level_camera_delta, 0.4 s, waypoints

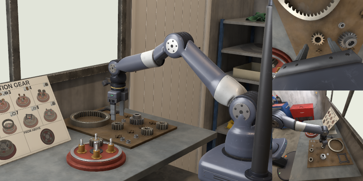R -70 596 1861, 0 100 0, 44 0 90, 69. Base. Camera 673, 1 25 97, 100 -2 0

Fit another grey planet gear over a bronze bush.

R500546501500500500500 B500500500
